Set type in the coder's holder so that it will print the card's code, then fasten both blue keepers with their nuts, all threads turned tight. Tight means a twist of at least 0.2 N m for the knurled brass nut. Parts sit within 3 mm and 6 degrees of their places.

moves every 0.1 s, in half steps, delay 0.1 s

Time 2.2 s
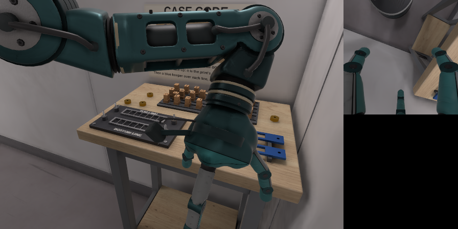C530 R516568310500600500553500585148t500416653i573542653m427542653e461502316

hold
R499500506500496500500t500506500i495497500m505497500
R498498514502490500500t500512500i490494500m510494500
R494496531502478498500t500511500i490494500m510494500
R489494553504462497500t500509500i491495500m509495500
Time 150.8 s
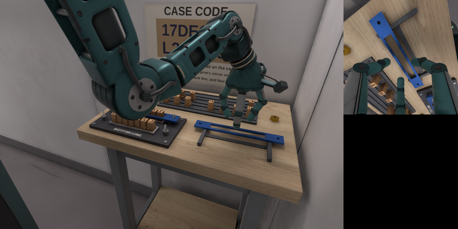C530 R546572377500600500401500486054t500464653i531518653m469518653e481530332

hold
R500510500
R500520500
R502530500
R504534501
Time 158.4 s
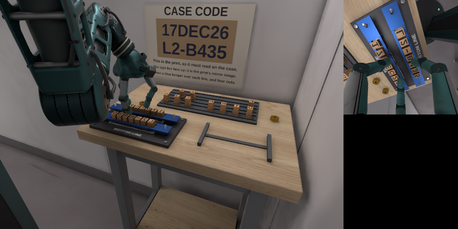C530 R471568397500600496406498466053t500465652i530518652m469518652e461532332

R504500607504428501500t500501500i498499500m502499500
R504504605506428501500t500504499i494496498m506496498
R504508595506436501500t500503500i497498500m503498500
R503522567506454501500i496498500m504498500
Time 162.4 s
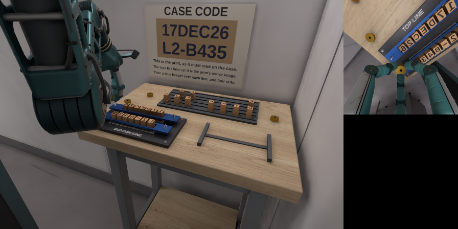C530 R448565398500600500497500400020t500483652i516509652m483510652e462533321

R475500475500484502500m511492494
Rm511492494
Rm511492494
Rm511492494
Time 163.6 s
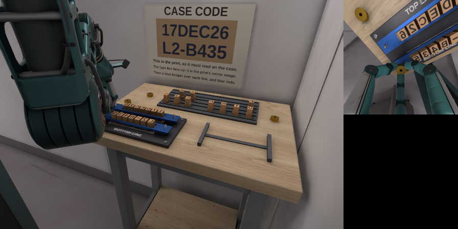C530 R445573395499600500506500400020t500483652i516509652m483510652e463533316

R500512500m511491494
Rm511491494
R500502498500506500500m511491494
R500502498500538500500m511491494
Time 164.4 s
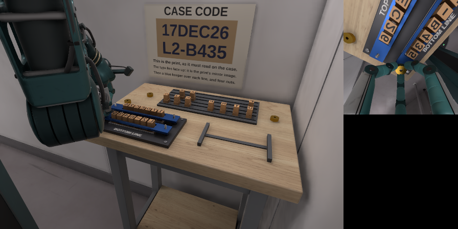C530 R445574395498600502447501415020t500483652i516509652m483510652e461533320

R500502498498598498500i491495496m511491494
R500502500498596500500m511491494
R500502500498590500500m511491494
R500500500498558500500m511491494
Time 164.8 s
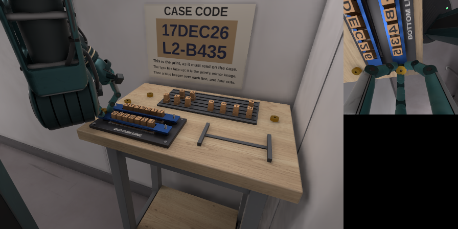C530 R445574395500600502405500468020t500484652i516509652m483510652e456532330

Rm511491494
Rm511491494
R502502500500500500500m511491494
Rm511491494
Rt500506498i493496497m508493496
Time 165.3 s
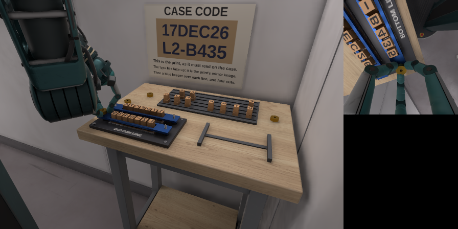C530 R445574395500600502403500478020t500484652i516509652m483510652e455531332

Rt500502499i498499499m503497499
Rt500499500i501500500m499500500
R500502500500502500500t500499500i501501500
Rt500498500i501501500m499501500
Rt500497500i502501500m498501500
R500498500
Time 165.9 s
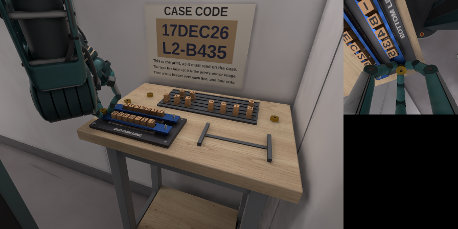C530 R445574395500600502402500479025t500481652i518510652m481511653e455531332

R500484500500496500500t500495500i504502500m497502499
R502470502500490500500i503501500
R504470513500482500500m499501500
R509480525498472498500t500498500
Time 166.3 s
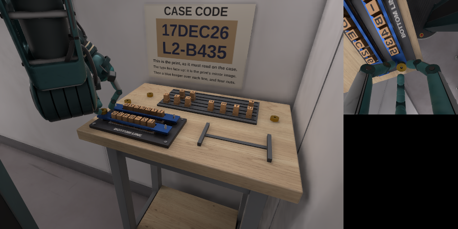C530 R446570396500600502404500472032t500476652i521512652m478512652e455531332

R517488553498458500500
R528494578500446500500
R534498595500440500500
R533500599500438500500
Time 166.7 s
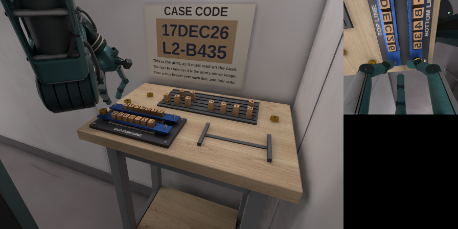C530 R451568411500600500421500439033t500475652i521512652m479512653e455530340

R532504593500440500500
R530510583502444500500
R521522557502454500500
R512532532502468500500
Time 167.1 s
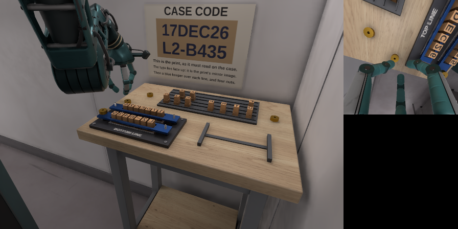C530 R456570428500600499451499413033t500475652i521512652m479512653e458526349

R504534513502480500500
R499526504502488500500
R498516498
hold
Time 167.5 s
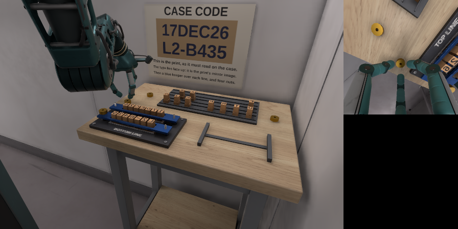C530 R457576429500600500460500408033t500475652i521512652m479512653e459527349

hold
hold
R500506500
R500514502
R500522502
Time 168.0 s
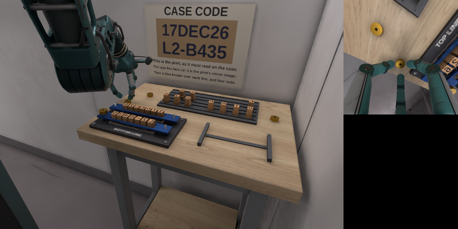C530 R457577429500600500460500408033t500475652i521512652m479512653e459527348

R500524500
R500522500
R500516500t500502500i498499500m503498500
R500508500t500508500i496498500m505497500
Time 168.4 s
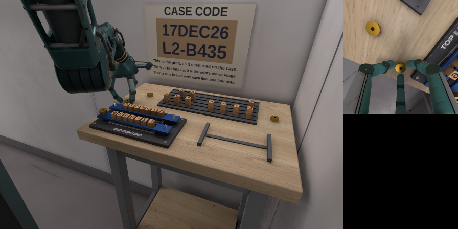C530 R457582430500600500460500408033t500475652i521512652m479512653e459527348

Rt500510500
Rt500504500i496498500m505497500
Rt500499500i496498500m501499500
Rt500501500i499499500m502499499
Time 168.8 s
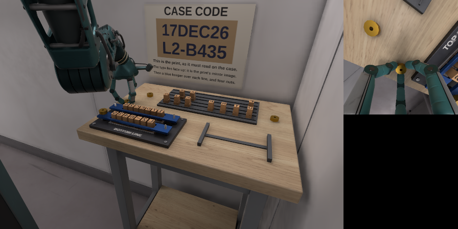C530 R457582430500600500460500408023t500481653i518510653m483510653e459527348

Rt500506498i496497498m506497497
Rt500509497i491495495m510494495
Rt500507497i492495496
hold
Rm509495496
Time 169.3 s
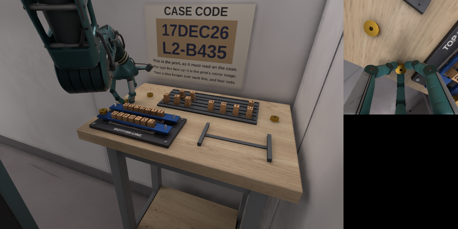C530 R457582429500600500460500408021t500483652i517510652m483510653e459527348

hold
Ri493496497
R500498500
R500488500
R500472500
R500454500
R498442498
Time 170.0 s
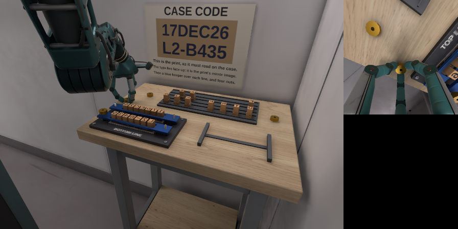C530 R457578429500600500460500408021t500483652i517510652m483510653e459527348

R494442483500492500500
R489452462500480500500
R482468433500466500500t500507497i492496496m510495495
R477482414500456500500t500508496i490496495m512494494
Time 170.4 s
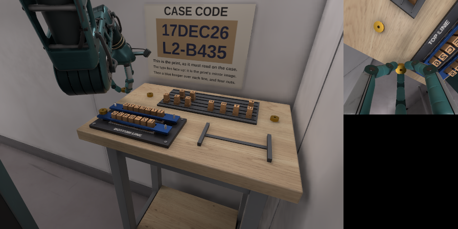C530 R455567424500600501469501405021t500483652i517510652m483510653e459529342

R478490422500460500500t500509496i489495495m513494494
R483494443498472500500i490495495m512494494
R492498471498486502500i490495495m512494494
Rt500508497i491496496m511495495
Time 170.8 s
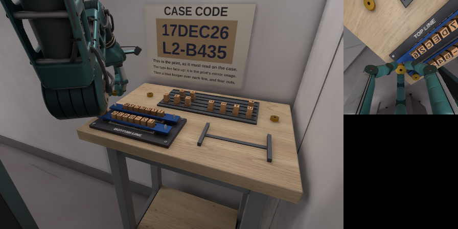C530 R451565409501600501494501400020t500483652i516509652m483510652e460532331

Rt500506497i493497497m509496496
Ri493498497m509496496
Ri493498497m509496496
R500508498500498500500i493498497m509497496
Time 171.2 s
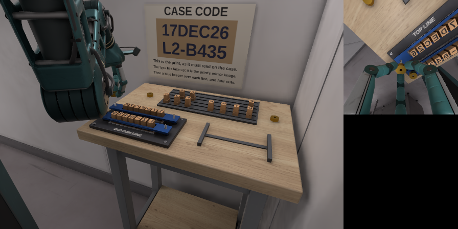C530 R451565409500600500494500400021t500483652i517510652m483510653e460532331

R500516500500494500500i493498497m509497496
R500524500502492500500i492498497m509497496
R500528502502494500500i492498497m509497496
R500528500500496500500i492498497m509497496
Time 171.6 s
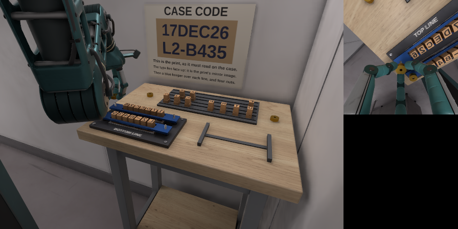C530 R451569409500600501499501400021t500483652i517510652m483510653e461532329

R500524500i492498497m510497496
R500518498i492498497m510497496
R500512500i492498497m510497496
Ri492498497m510497496
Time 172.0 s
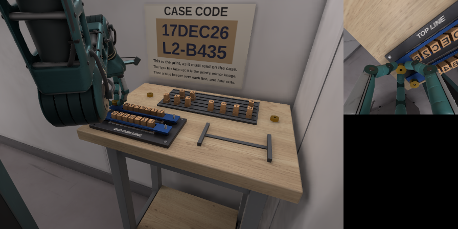C530 R451574409500600501500501400021t500483652i517510652m483510653e461532328

R500502500500506500500i492498497m510497496
R500502500500542500500t500508497i491497496m512496495
R500502500500582498500i490497496m513496495
R500502500500602498500t500509496i489496495m513495494
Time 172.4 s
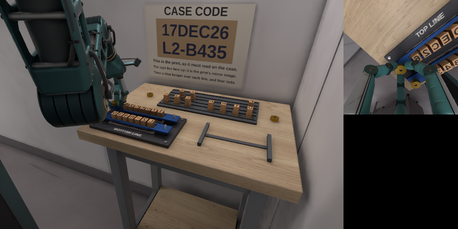C530 R451574409500600501480501402020t500483652i516509652m483510652e460532329

R500502500500606500500i489497495m513495494
R500502500500606500500i489497495m513496494
R500502500500606498500i489497496m513496495
R500502500498608498500i489497496m513496495
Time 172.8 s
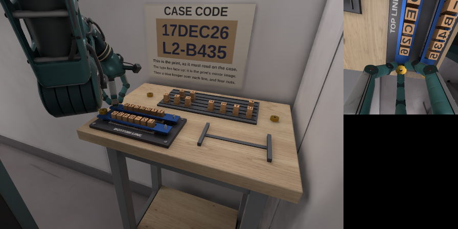C530 R451574409500600501418501443020t500483652i516509652m484510652e455530338

R500500500498600500500i489497496m513496495
R502500500498564500500i489497495m513496494
R502502500498524498500i489497495m513496494
Ri489497495m513496494
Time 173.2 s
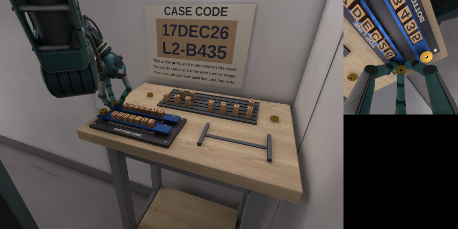C530 R451574409501600500400501496020t500483652i517510652m484509652e453527346

R502500500500502500500i489497495m513496494
Ri489497496m513496495
Rt500507497i492498497m510497496
Rt500502499i497499499m503499499
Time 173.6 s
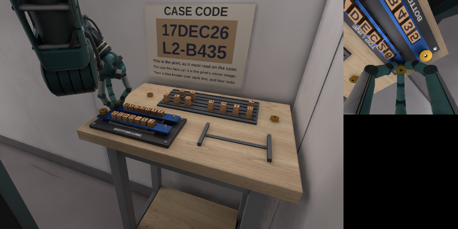C530 R451574409501600500400501498020t500483652i517510652m483510652e453527346

Rt500499500i501500500m499500500
R500502502t500498500
Rt500498500i501501500m499501500
Rt500498500i502501500m498501500
R500498500t500498500
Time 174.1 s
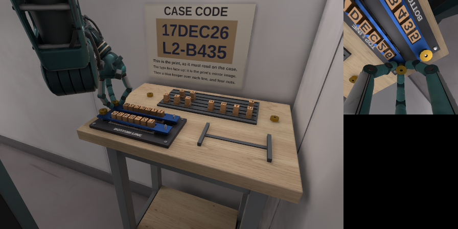C530 R451574409501600500400501498025t500481652i519511652m481511653e453527347

R500484500500496500500t500497500i503502500m497502500
R502470502500490500500
R510470513500480500500t500497500i501501500
R522478529500468500500t500497500
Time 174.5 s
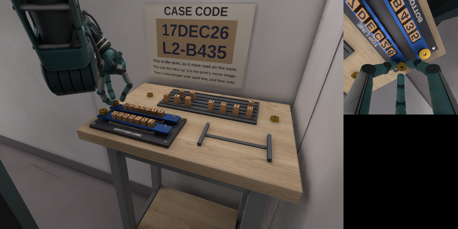C530 R452569410501600500401501490031t500478652i522512652m479512653e453527347

R543488556500456500500
R558494580500446502500
R567500591500442502500
R570500594500440500500
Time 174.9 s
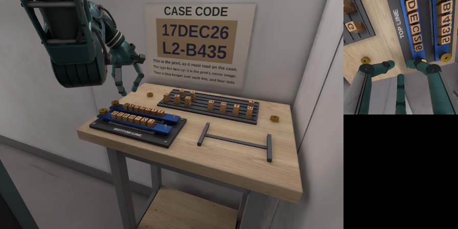C530 R463568425500600499411500455033t500475652i521512652m478512653e457524354

R569502590502442500500
R562506583502446500500
R545520560502454500500
R527534538502464500500
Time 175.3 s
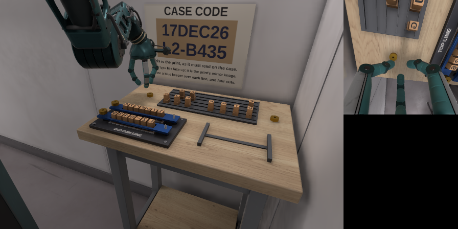C530 R475570442500600499435499424033t500475652i521512652m478512653e463518364

R512536518502476500500
R503530504502486500500
R500518498
hold
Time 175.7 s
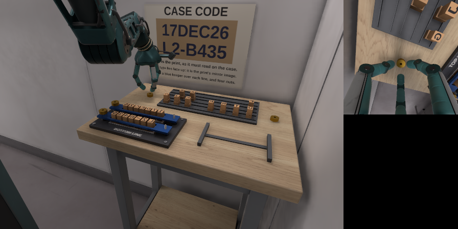C530 R477576445500600499445500416033t500475652i521512652m478512653e465518364

hold
R498506500
R498514500
R498522500
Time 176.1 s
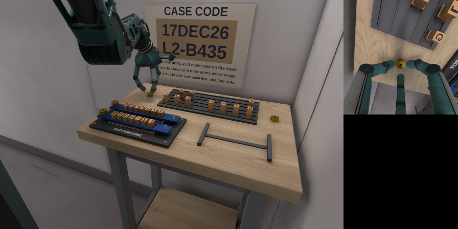C530 R477577445500600500445500417033t500475652i521512652m478512653e465518364

R498526500
R498522500
R500516500t500502500i498499500m503498499
R500508500t500508500i493496500m505497499
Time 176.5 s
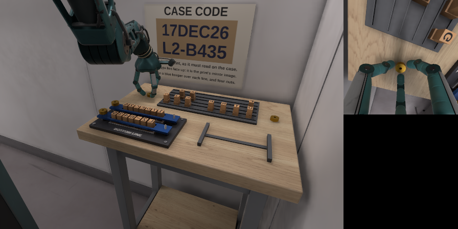C530 R477582445500600499445500417032t500476652i521512652m479512653e465518364

Rt500510500i492495500m505497500
R500500500t500504500i496498500
Rt500499500i500500499m501499500
Rt500503498i495497497m504498498
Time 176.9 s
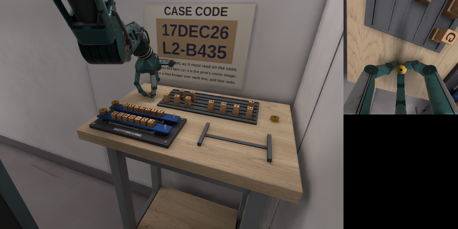C530 R477582445500600500445500417023t500481653i517510653m482510653e465518364

Rt500507497i491495496m508495496
Rm507496496
hold
hold
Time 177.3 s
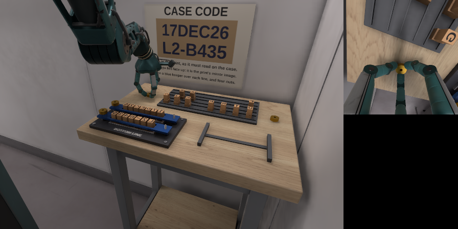C530 R477582445500600500445500417021t500482652i516509652m483510652e465518364

R500486500
R500470500
R500450500
R503438494
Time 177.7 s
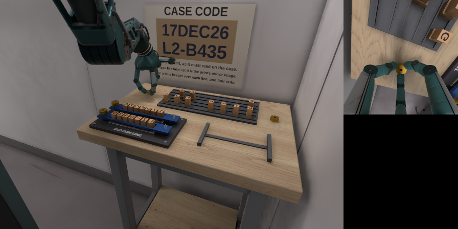C530 R477576445500600500445500417021t500482652i516509652m483510652e465518364

R509442477500502500500
R520458452i491495496m508495497
R532476424500502500500t500507497i490494495m509495496
R541490402500504500500t500508496i489493494m510494495
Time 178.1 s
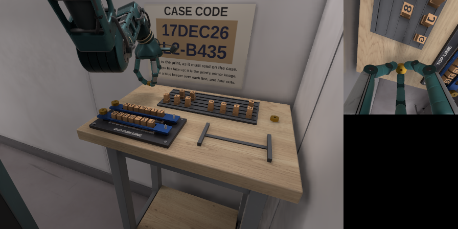C530 R481567435500600501444501417020t500482652i516509652m483510652e466523356

R544496393498504502500
R546496393498504502500
R544498395498504500500t500508497
R544498395498504500500
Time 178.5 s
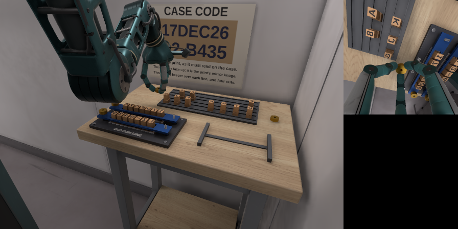C530 R490566413500600500441500419020t500483652i516509652m483510652e468530337

R544498393498504500500
R544498397
R535498416498502500500
R524498441
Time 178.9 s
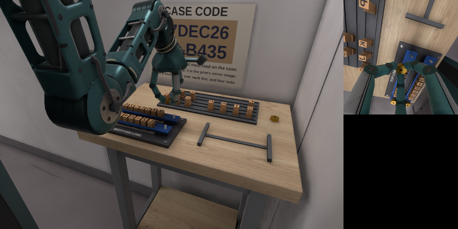C530 R499565392500600500440500420020t500483652i516509652m483510652e466533321

R512498471498502500500t500507497i491494496m508495496
R505500493t500505498i493495497m506496497
hold
hold
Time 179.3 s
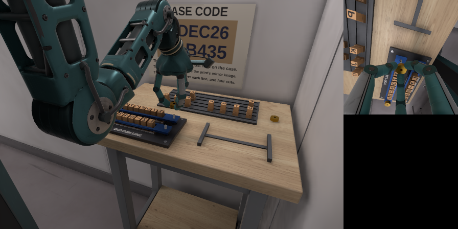C530 R501565388500600500439499421020t500482652i516509652m483510652e465533319

R500506500500498498500
R500516500500494498500
R500524500498494498500
R500528500498494498500
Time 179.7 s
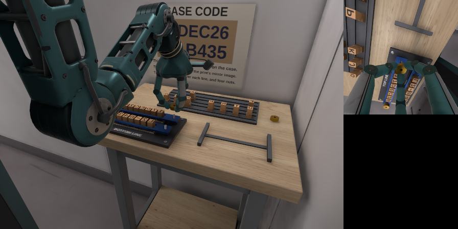C530 R501568388501600499441500419020t500482652i516509652m483510652e464533318

R500526502
R500522500
R500516500
R500512500
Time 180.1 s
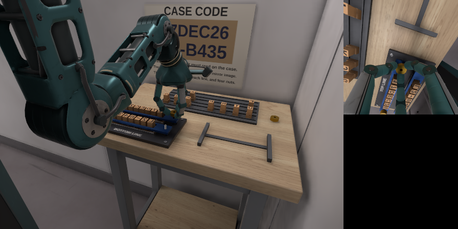C530 R501573388501600499443500418020t500482652i516509652m483510652e464533317

hold
R502502500500506500500
R502502500500538500500t500506497i491494495m508495496
R502502500500574500500i492495496m507495497
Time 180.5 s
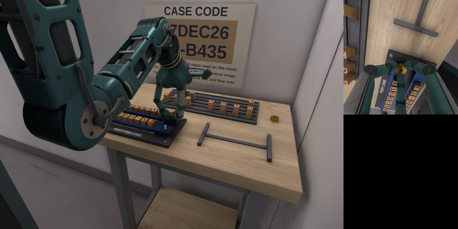C530 R501574388501600499434500425020t500483652i516509652m483510652e464533317

R502502500500592500500i491494495m509495496
R502502500500598500500t500507497i490494495m510494495
R502500502500598500500i490493495
R502500502498598500500
